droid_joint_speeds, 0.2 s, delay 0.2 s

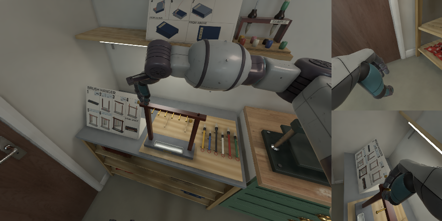R joints 96 32 -83 119 58 -76 58, 588 81 1162, 0 -1 -100, 86 52 -1, 12, tips 22 45 152, 30 74 154, 6 80 154. L joints -6 24 -43 67 -42 -61 155, 216 324 365, 25 1 -97, -25 -97 -7, 40, tips 21 -27 153, 30 -88 154, 6 -88 155. Torso joints 554. Base. Camera 130 -3 1538, 72 -2 -70, -3 -100 0

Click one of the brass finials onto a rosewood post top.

[0.00, 0.00, 0.00, 0.00, 0.00, 0.00, 0.00, 0.87, 0.001, -0.005, 0.000, 0.000, 0.000, 0.000, 0.000, 0.005, 0.002, 0.00, 0.00, 0.00, 0.00, 0.00, 0.00, 0.00, 0.66, 0.000, 0.000, 0.000, 0.000, 0.000, 0.000, 0.000, 0.000, 0.000, 0.000, 0.000, 0.000, 0.00]
